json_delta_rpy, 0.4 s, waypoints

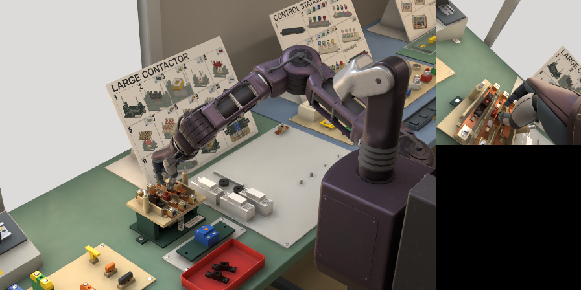R 539 51 112, 0 0 -100, 100 -1 0, 6, tips 13 25 104, 13 51 106, 6 37 53, -8 34 48, -18 34 44. Base. Camera -394 896 979, 58 -63 -52, -74 -67 -1

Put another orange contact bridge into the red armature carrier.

{"arm": {"position": {"x": 0.7, "y": -0.1, "z": -8.4}, "rotation": {"roll": -0.1, "pitch": -0.1, "yaw": -0.2}, "grip": 0.00, "thumb": {"thumb_x": 1.0, "thumb_y": 12.9, "thumb_z": -3.5}, "index": {"index_x": 1.7, "index_y": -13.0, "index_z": -4.4}, "middle": {"middle_x": -0.1, "middle_y": 0.0, "middle_z": -0.1}, "ring": {"ring_x": -0.1, "ring_y": 0.1, "ring_z": -0.2}, "little": {"little_x": 0.3, "little_y": 0.0, "little_z": 0.0}}, "base": {"forward": 0.2, "left": 0.1, "turn_left": 0.0}}
